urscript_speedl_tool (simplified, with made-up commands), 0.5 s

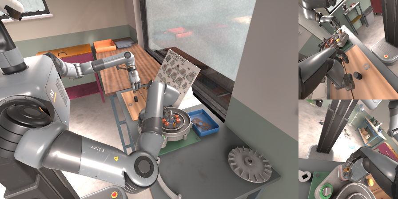R -51 581 577, 1 100 -1, -98 1 21, 17, tips 16 30 124, 25 63 125, 6 63 125, -13 40 66. L -150 599 964, -1 100 1, -36 -1 93, 21, tips 17 -20 108, 26 -72 109, 6 -44 75, -13 -40 67. Base. Camera 702, -5 58 82, 100 8 0

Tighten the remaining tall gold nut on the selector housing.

right: speedl(in_tool([0.000, 0.000, 0.000, 0.00, 0.00, 0.00]), a=5)
right: rq_move(255)
right: set_thumb([0.002, 0.016, -0.004])
right: set_index([-0.002, -0.015, -0.002])
right: set_middle([0.000, -0.011, -0.003])
right: set_ring([0.000, 0.000, 0.000])
left: speedl(in_tool([0.000, 0.000, 0.000, 0.00, 0.00, 0.00]), a=5)
left: rq_move(198)
left: set_thumb([0.000, 0.000, 0.000])
left: set_index([0.000, 0.000, 0.000])
left: set_middle([0.000, 0.000, 0.000])
left: set_ring([0.000, 0.000, 0.000])
set_base([0.000, 0.000, 0.000])
